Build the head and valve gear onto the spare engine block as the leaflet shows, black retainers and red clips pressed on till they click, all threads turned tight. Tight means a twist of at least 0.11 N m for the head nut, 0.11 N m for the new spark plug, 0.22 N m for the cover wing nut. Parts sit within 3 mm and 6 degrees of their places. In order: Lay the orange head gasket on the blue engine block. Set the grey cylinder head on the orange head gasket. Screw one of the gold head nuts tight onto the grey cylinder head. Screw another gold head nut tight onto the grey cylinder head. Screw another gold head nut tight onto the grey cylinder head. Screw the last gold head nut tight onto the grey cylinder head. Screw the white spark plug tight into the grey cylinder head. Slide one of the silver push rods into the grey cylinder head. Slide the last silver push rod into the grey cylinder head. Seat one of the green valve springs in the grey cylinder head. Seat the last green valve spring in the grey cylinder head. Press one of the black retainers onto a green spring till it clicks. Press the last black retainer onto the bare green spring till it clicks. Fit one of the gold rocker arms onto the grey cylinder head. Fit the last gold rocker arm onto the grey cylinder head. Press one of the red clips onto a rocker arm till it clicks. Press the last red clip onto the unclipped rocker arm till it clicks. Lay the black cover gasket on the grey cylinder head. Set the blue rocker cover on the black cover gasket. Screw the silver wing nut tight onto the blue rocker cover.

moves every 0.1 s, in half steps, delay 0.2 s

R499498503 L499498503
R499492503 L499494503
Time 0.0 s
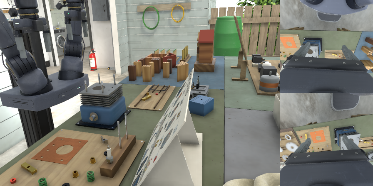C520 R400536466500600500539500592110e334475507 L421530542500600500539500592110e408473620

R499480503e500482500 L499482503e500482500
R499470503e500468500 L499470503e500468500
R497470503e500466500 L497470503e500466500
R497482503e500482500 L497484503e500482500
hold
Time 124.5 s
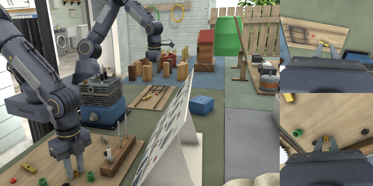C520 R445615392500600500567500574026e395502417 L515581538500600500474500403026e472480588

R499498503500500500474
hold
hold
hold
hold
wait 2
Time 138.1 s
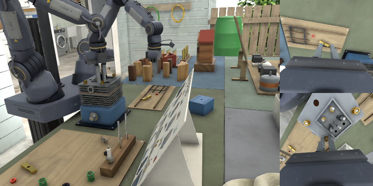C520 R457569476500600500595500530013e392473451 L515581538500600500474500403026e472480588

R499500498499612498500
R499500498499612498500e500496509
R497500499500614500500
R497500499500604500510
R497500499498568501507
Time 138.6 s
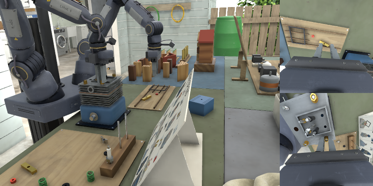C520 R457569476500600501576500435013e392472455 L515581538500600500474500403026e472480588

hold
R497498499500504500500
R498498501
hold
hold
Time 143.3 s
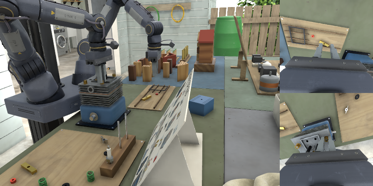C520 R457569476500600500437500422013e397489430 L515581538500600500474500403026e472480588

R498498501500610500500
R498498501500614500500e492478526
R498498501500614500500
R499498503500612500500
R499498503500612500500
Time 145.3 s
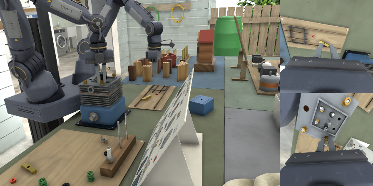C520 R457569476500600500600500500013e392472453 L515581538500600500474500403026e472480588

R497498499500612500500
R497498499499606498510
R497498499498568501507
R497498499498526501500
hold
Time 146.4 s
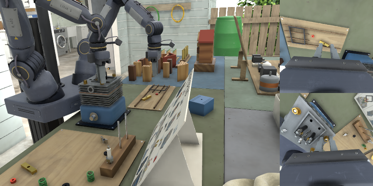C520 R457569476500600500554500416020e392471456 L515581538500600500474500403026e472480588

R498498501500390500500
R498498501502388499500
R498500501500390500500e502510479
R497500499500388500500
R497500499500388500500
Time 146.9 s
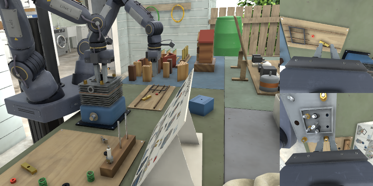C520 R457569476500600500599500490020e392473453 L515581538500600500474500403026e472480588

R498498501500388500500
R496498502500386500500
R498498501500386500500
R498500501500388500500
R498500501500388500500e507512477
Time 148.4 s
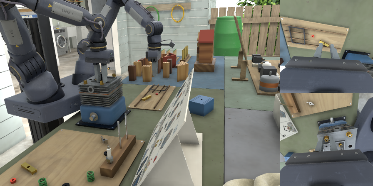C520 R457569476500600500402500521020e395481438 L515581538500600500474500403026e472480588

R498498501499388498500
R498500501500388500500
R498500501500390500500
R498498501500396500500
R498498501500432500500
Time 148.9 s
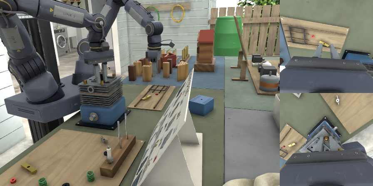C520 R457569476500600500429500429020e397488430 L515581538500600500474500403026e472480588

R498500501
R498500501500496500500
R498500501500500500480
R498498501
hold
hold
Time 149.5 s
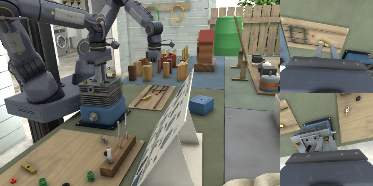C520 R457569476500600500454500411020e398491428 L515581538500600500474500403026e472480588

hold
hold
R498500501500508500500e501504497
R498500501500546500500e497492508
R498500501500586500500
R498500501500606500500
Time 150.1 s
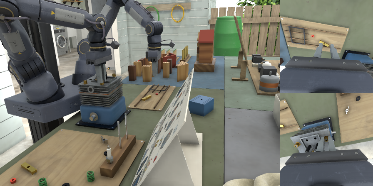C520 R457569476500600500449500414013e398490428 L515581538500600500474500403026e472480588

R498500501500612500500
R498500501500612500500
R498500501498612501500e495478527
R498500501498612501500
R498500501500614500500
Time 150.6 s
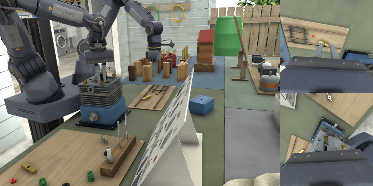C520 R457569476500600501400500492013e395482437 L515581538500600500474500403026e472480588

R498500501499610498500
R498500501499612498500
R498500501500612500500e499488518
R500500500500610500500
R500500500500612500500
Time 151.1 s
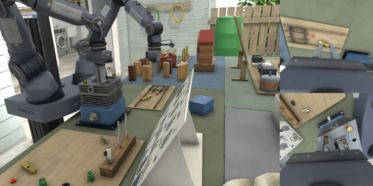C520 R457569476500600500440500580013e393478443 L515581538500600500474500403026e472480588

R500500500500614500500
R500500500500610500500
R500500500499614498500
R500500500499612498500
R500500500500610500500e501496511
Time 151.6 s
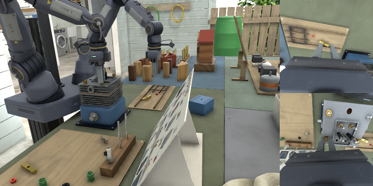C520 R457569476500600500536500593013e392475448 L515581538500600500474500403026e472480588

R500500500500612500500
R500500500500614500500
R500500500499612498500
R499500498497610499500
R499500498500612500500
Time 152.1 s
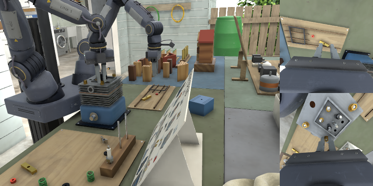C520 R457569476500600500598500520013e392473452 L515581538500600500474500403026e472480588

R499500498500612500500
R497500499500610500500
R497500499497604499510
R497500499497566499508
R497500499500528500500
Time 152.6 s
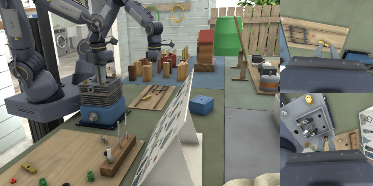C520 R457569476500600501570501428013e392471456 L516581538500600500474500403026e472480588

hold
R498498501
hold
hold
hold
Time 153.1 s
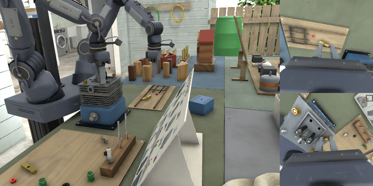C520 R457569476500600500553500415021e392471457 L515581538500600500474500403026e472480588

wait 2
R498498501500454500500e503506488
R498498501500410500500
R497500499500392500500
R498500501500390500500
R498500501500388500500
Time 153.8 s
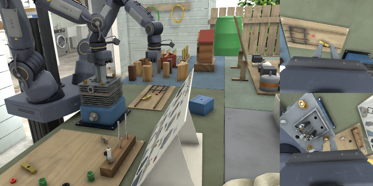C520 R457569476500600500583500444021e392472454 L515581538500600500474500403026e472480588

R498498501500388500500
R497498499500390500500
R497500499500390500500
R498500501500388500500e503510479
R498498501500388500500
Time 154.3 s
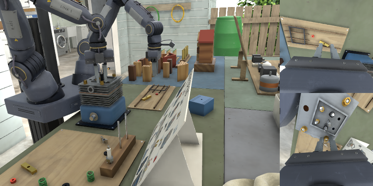C520 R457569476500600500592500539021e392473451 L515581538500600500474500403026e472480588

R497498499500388500500
R498500501500390500500
R498500501500388500500
R498500501500388500500
R498498501500388500500e506514475
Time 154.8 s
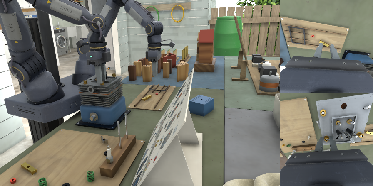C520 R457569476500600500516500599021e393476446 L515581538500600500474500403026e472480588

R497498499500390500500
R497498499500390500500
R498500501500388500500
R498500501500388500500
R498500501500386500500e510522469
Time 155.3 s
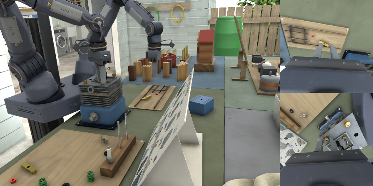C520 R457569476500600500425500566021e394479441 L515581538500600500474500403026e472480588

R498498501500388500500
R498498501500388500500
R498498501500388500500
R498500501500390500500e512530468
R498500501500388500500
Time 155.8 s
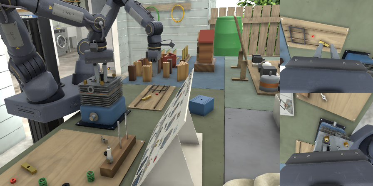C520 R457569476500600500404500471021e396485434 L515581538500600500474500403026e472480588

R498500501500396500500
R498498501500434500500
R498498501500474500500
hold
R498500501499500498480
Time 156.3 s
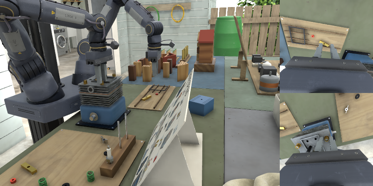C520 R457569476499600500453500412021e398491428 L515581538500600500474500403026e472480588

hold
hold
R497498499
hold
hold
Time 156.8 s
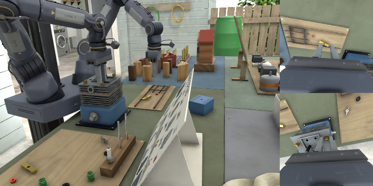C520 R457569476500600499454499411013e398490428 L515581538500600500474500403026e472480588

R498498501500508500500
R498498501500546500500e497492508
R498498501500586500500
R498498501500606500500
R498498501500610500500
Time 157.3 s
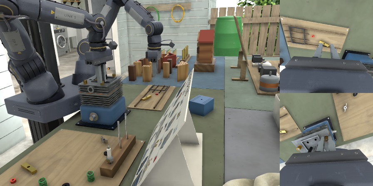C520 R457569476500600500428500430013e397488430 L515581538500600500474500403026e472480588

R498498501500612500500
R498498501500610500500
R498498501499612498500e496482524
R498498501499612498500
R498498501500612500500
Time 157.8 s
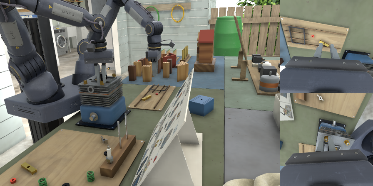C520 R457569476500600500402500522013e394481438 L515581538500600500474500403026e472480588

R498498501500610500500
R498498501500612500500
R500498500500610500500
R500498500500612500500
R500498500500610500500
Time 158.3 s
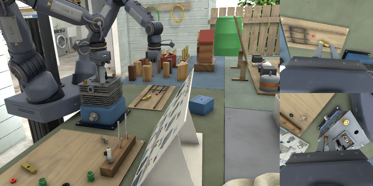C520 R457569476500600500467500594013e393477444 L515581538500600500474500403026e472480588

R500498500499614498500
R500498500497612499500e499494512
R500498500498614501500
R500498500500612500500
R500498500499610498500
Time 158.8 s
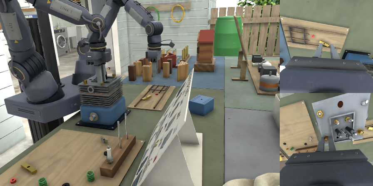C520 R457569476499600500562500578013e393475449 L515581538500600500474500403026e472480588

R500498500499612498500
R500498500499612498500
R500498500499610498500
R499498498500612500500
R497498499500612500500
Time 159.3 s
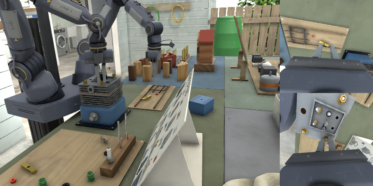C520 R457569476500600500599500490013e392472453 L515581538500600500474500403026e472480588

R497498499500614500500
R497498499498602501510
R497498499497566499508
R498498501499526498500
R498498501500504500500
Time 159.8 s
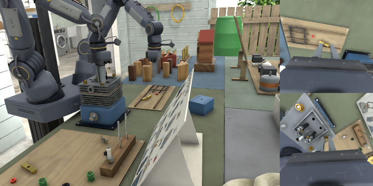C520 R457569476500600500555500417013e392471457 L516581538500600500474500403026e472480588

R498500501500494500500
R498500501500460500500e503504488
R497498499500426500500
R497498499500408500500
R498498501500402500500
